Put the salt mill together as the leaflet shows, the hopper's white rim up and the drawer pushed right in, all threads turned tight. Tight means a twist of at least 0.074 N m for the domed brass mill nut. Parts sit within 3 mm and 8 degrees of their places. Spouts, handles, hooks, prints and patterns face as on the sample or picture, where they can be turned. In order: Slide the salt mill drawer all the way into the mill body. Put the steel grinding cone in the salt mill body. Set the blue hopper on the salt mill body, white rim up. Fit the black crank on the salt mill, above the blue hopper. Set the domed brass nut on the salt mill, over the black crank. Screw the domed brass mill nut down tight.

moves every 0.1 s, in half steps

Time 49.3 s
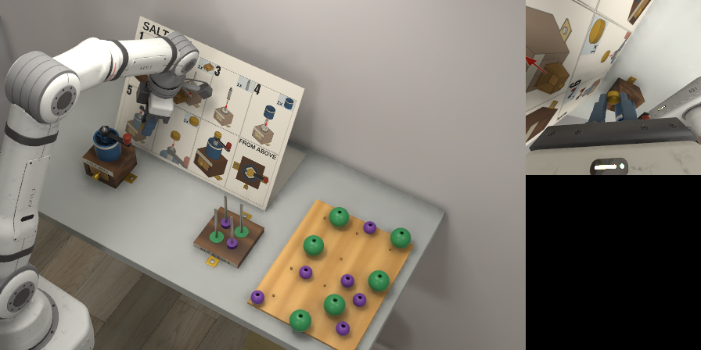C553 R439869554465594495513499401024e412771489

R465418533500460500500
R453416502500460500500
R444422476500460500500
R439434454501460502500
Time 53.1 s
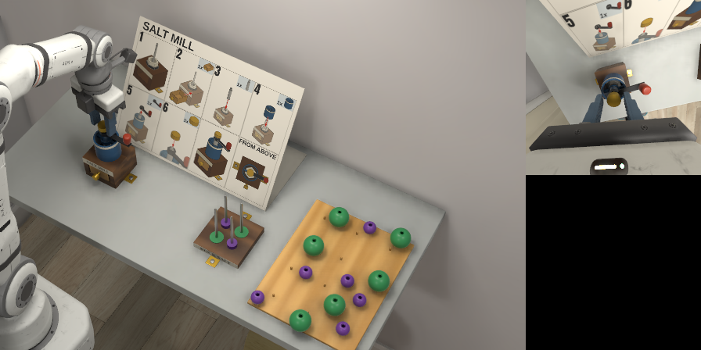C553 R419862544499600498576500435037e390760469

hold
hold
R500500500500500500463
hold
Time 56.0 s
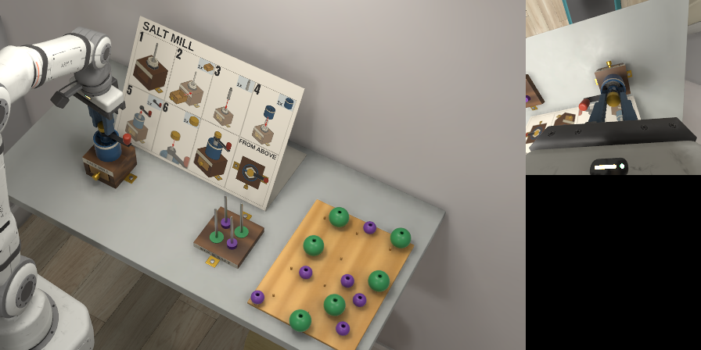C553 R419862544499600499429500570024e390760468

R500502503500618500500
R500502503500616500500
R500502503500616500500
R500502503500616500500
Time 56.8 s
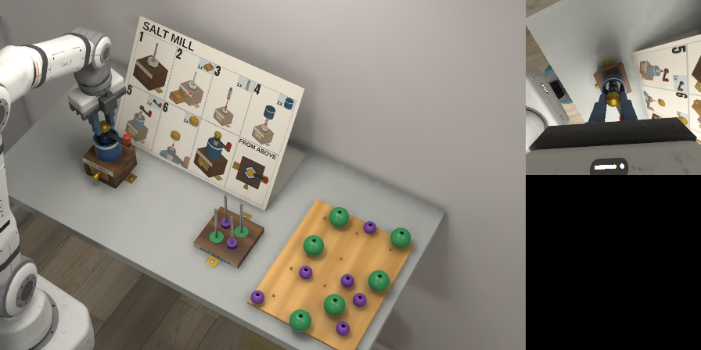C553 R419862544500600499577501563024e390760468

R500502500500612500500
R500500500500590500500
R500500500500562500510
R498500501500538500508
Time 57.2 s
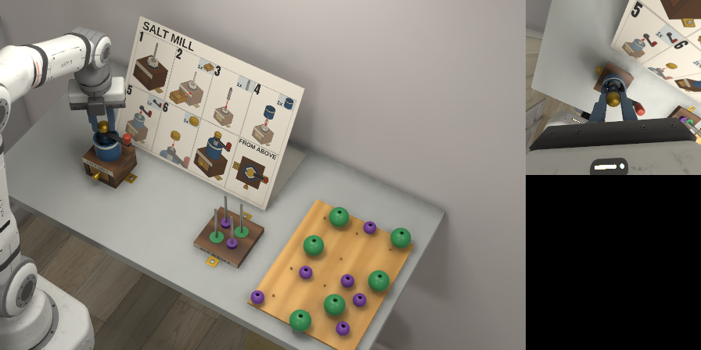C553 R419862544500600499600500504028e390760468

R498500501500514500500
R500500500501464502500
R502500499501414502500
R502500499500388500500
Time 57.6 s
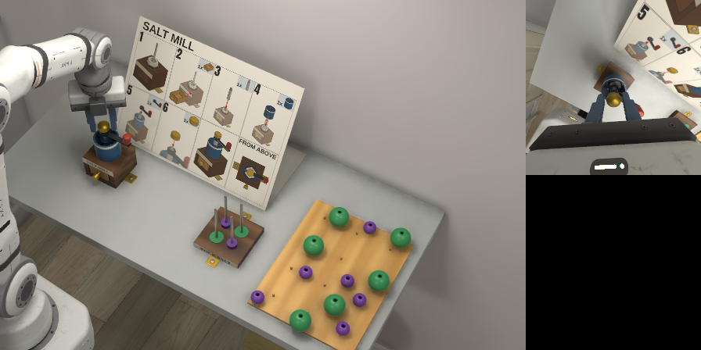C553 R419862544499600500597501525032e390760468

R500500500500384500500
R498500501500384500500
R500500500500384500500
R500500500500382500500
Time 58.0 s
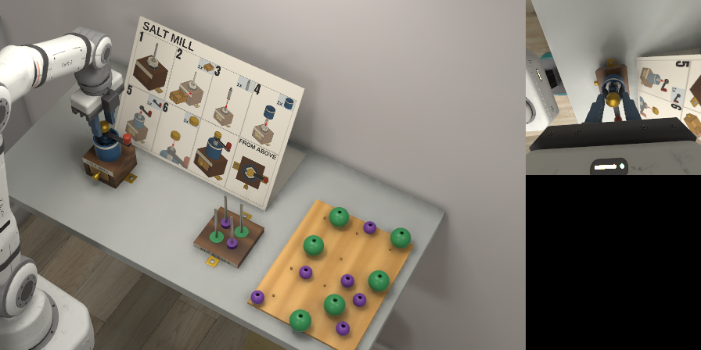C553 R419862544499600499546501589032e390760468

R500500500500382500500
R500500500500384500500
R500500500500384500500
R500500500500384500500
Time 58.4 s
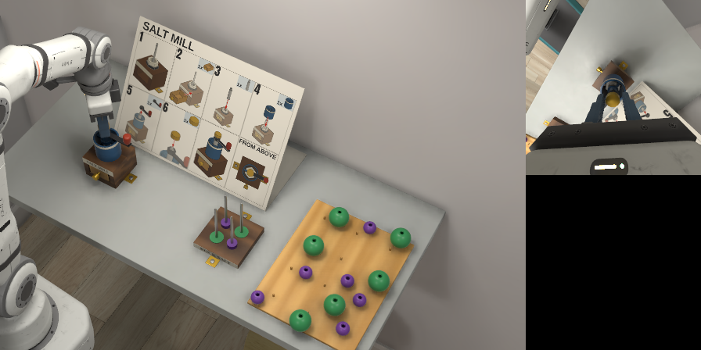C553 R419862544499600499475501597032e390760468

R500498500500384500500
R500498500500384500500
R500500500501384502500
R500500500501384502500
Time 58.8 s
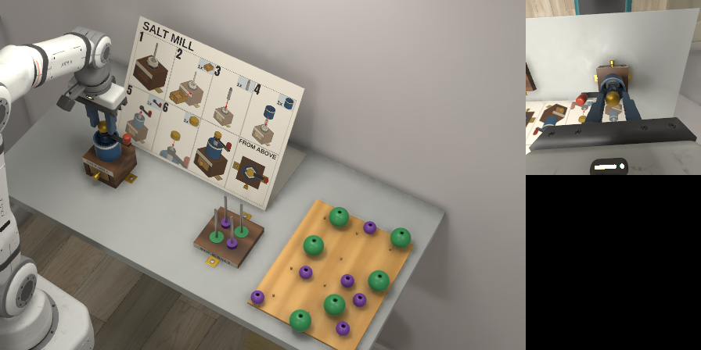C553 R419862544499600499407499537032e390760468

R500500500500384500500
R499500498502384499500
R499500498500384500500
R502500499500384500500
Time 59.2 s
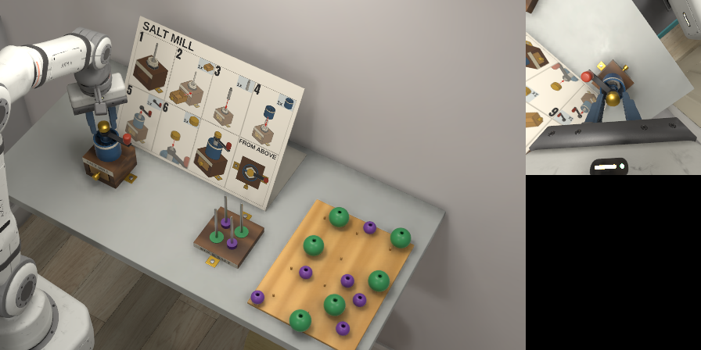C553 R419862544499600499410499456032e390760468

R501500502500382500500
R500500500502382499500
R500498500502384499500
R500498500500384500500
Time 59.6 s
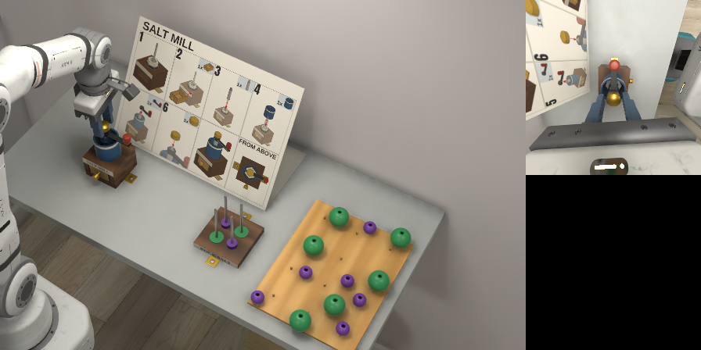C553 R419862544499600499463499407032e390760468

R500500500500384500500
R500500500500384500500
R499500498500388500500
R500500500500410500500
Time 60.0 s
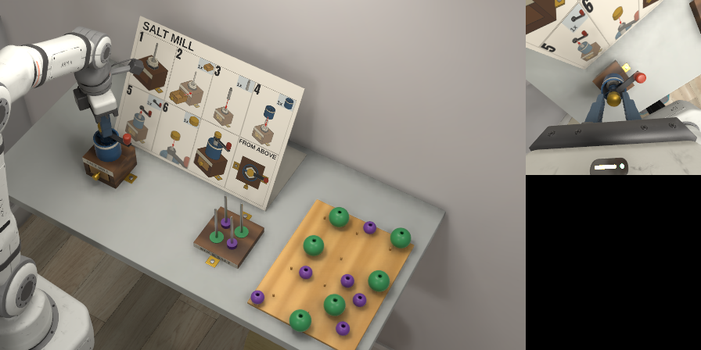C553 R419862544499600499552500415032e390760468

R500500500500438500486
R500500500500462500500
R500500500500478500500
hold
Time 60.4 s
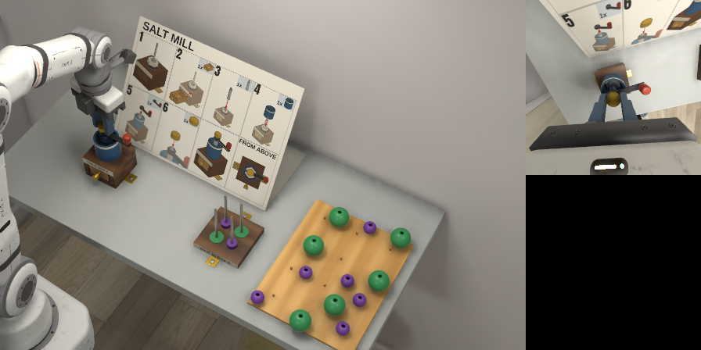C553 R419862544499600499577500436025e390760468

hold
R498500501501500502492
hold
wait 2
R498500501500548500500
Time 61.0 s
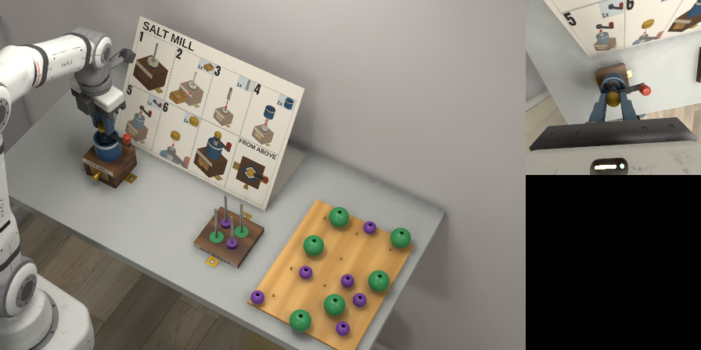C553 R419862544499600499578500438024e390760468

R498500501500594500500
R498500501501616502500
R498500501500618500500
R498500501500618500500
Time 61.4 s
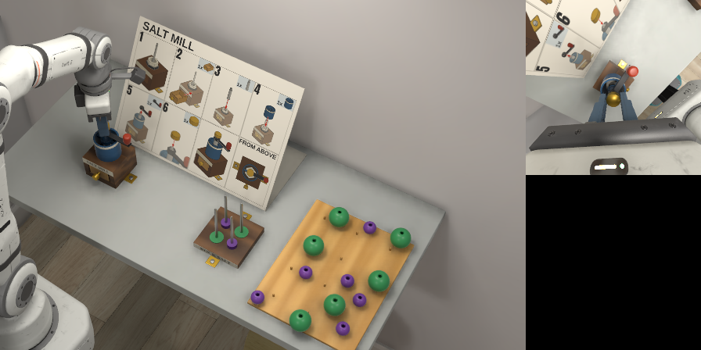C553 R419862544499600499506499400024e390760468

R498500501500618500500
R498500501500618500500
R498500501500618500500
R498500501500616500500
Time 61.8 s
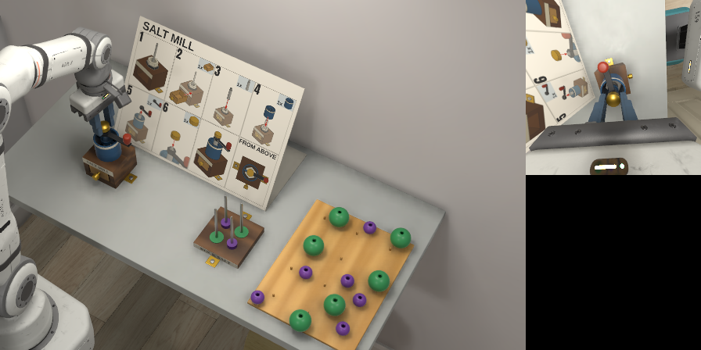C553 R419862544499600499430499429024e390760468

R498500501500616500500
R498500501500618500500
R498500501500618500500
R498500501500618500500
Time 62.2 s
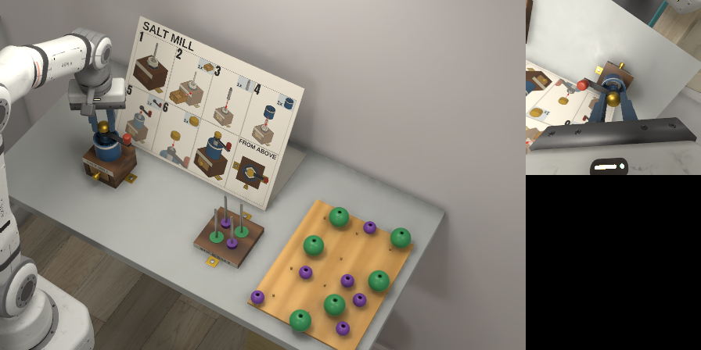C553 R419862544499600499400499494024e390760468

R498498501500618500500
R498498501500618500500
R498498501500616500500
R498498501498616501500
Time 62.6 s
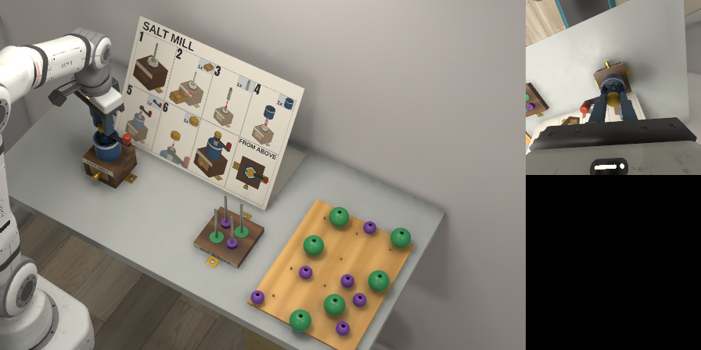C553 R419862544499600499429500570024e390760468

R498498501498618501500
R498498501500618500500
R498498501500616500500
R498498501500616500500
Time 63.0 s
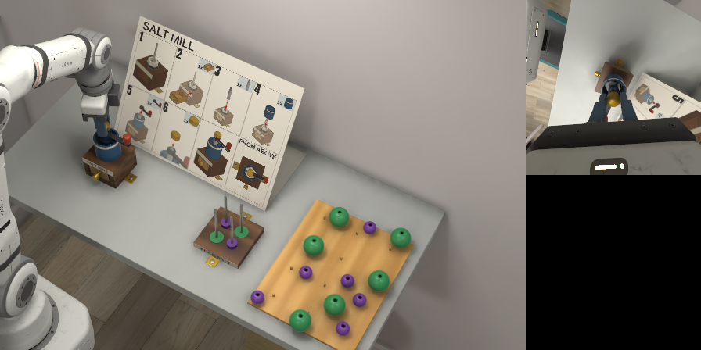C553 R419862544499600499515501599024e390760468

R498498501500618500500
R498498501500618500500
R498498501500618500500
R498498501500616500500
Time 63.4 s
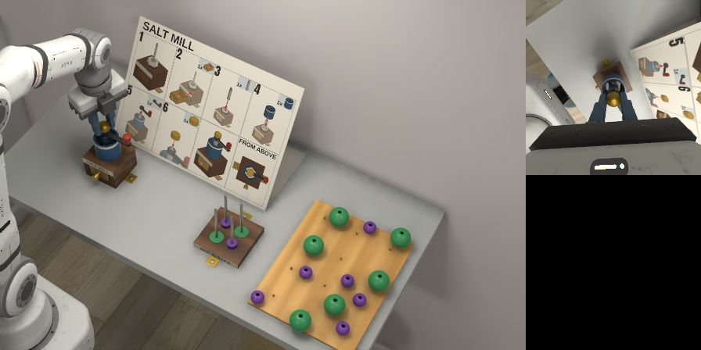C553 R419862544500600499584501555024e390760468

R498498501500612500500
R498498501500590500500
R498498501500564500510
R498498501500538500508
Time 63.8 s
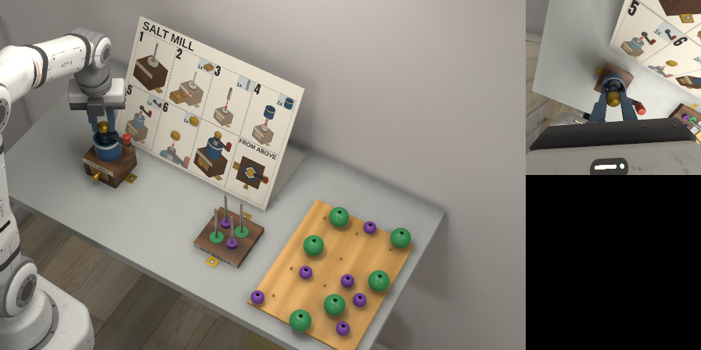C553 R419862544500600499600500500025e390760468

R498498501501514502500
R500498500500464500500
R502500499500416500500
R500500500500390500500
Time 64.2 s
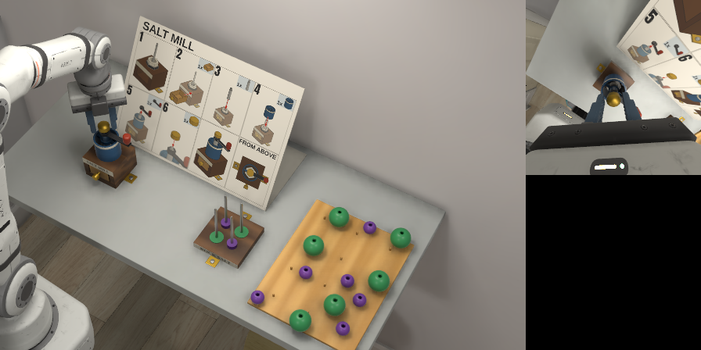C553 R419862544499600500594501535032e390760468

R500500500500384500500
R500500500500382500500
R500500500500384500500
R500500500500384500500
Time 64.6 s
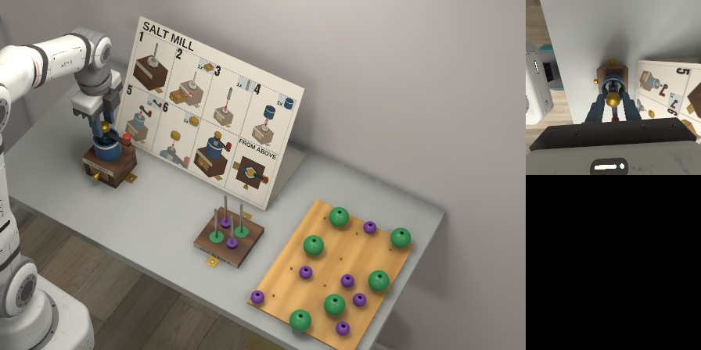C553 R419862544499600499546501589032e390760468

R500500500500384500500
R500500500500384500500
R500500500500384500500
R500498500500384500500
